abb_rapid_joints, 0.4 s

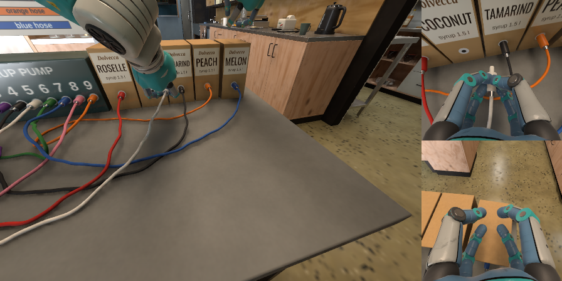R joints 101 26 -102 54 -99 25 -2, 742 -34 229, 75 34 -57, -7 -81 -58, 27, tips 0 -20 123, 20 0 123, 0 20 124, -20 0 123. L joints 91 40 -104 109 -146 73 71, 545 141 89, 74 9 -66, 55 -65 52, 7, tips 0 4 120, 6 0 121, 0 -17 122, -16 0 122. Torso joints 444. Base. Head 3 39. Camera 162 5 228, 77 4 -63, 5 -100 0
T_ROB_R: MoveAbsJ [100.8,25.7,-102.1,53.5,-98.5,25.5,-2.5], vmax, fine, tool0;
T_ROB_R: g_MoveTo 27.0;
T_ROB_R: Set_thumb [0.0,-20.0,122.8];
T_ROB_R: Set_index [20.0,0.0,122.9];
T_ROB_R: Set_middle [0.0,20.4,123.6];
T_ROB_R: Set_ring [-20.3,0.0,123.4];
T_ROB_L: MoveAbsJ [91.1,39.9,-104.3,109.4,-145.6,73.0,70.7], vmax, fine, tool0;
T_ROB_L: g_MoveTo 7.1;
T_ROB_L: Set_thumb [0.0,3.6,120.3];
T_ROB_L: Set_index [5.9,0.0,121.1];
T_ROB_L: Set_middle [0.0,-16.9,121.7];
T_ROB_L: Set_ring [-16.3,0.0,121.6];
Set_torso [444.2];
Set_base [0.0,0.0,0.0];
Set_head [3.0,39.1];

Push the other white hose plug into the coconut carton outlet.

T_ROB_R: MoveAbsJ [100.7,25.7,-102.2,53.6,-98.6,25.4,-2.4], vmax, fine, tool0;
T_ROB_R: g_MoveTo 27.3;
T_ROB_R: Set_thumb [0.0,-20.1,122.8];
T_ROB_R: Set_index [20.1,0.0,122.9];
T_ROB_R: Set_middle [0.0,20.3,123.6];
T_ROB_R: Set_ring [-20.3,0.0,123.6];
T_ROB_L: MoveAbsJ [88.5,39.2,-103.4,106.1,-143.9,81.8,77.8], vmax, fine, tool0;
T_ROB_L: g_MoveTo 0.0;
T_ROB_L: Set_thumb [0.0,-13.1,107.5];
T_ROB_L: Set_index [-21.0,0.0,99.1];
T_ROB_L: Set_middle [0.0,11.0,102.8];
T_ROB_L: Set_ring [11.4,0.0,102.7];
Set_head [3.1,38.9];
